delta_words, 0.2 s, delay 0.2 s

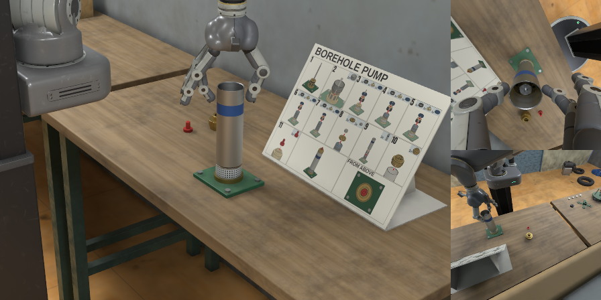R 22 586 1491, 0 100 0, -100 0 -2, 65, tips 0 -45 176, 30 97 175, 0 43 178, -30 99 175. Base. Camera 806, 1 44 90, 100 -2 0

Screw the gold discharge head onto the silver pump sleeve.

R up 3 ccw 17 open 18t500491500i500526482m500508500r500525483 B500500500
